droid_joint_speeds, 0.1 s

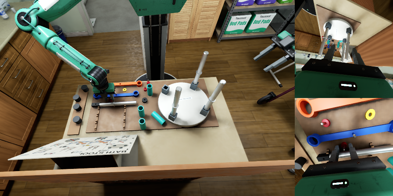R joints 49 63 -91 111 57 -63 58, 421 -339 42, 0 0 -100, 4 100 0, 32. L joints 73 82 -83 105 123 -63 -72, 507 389 315, 9 -64 -77, 99 14 0, 56. Torso joints 777. Base. Camera 916 -107 766, -54 0 -84, 8 100 -5

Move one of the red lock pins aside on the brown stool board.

[0.00, 0.00, 0.00, 0.00, 0.00, 0.00, 0.00, 1.00, 0.00, 0.00, 0.00, 0.00, 0.00, 0.00, 0.00, 0.49, 0.000, 0.000, 0.000, 0.00]
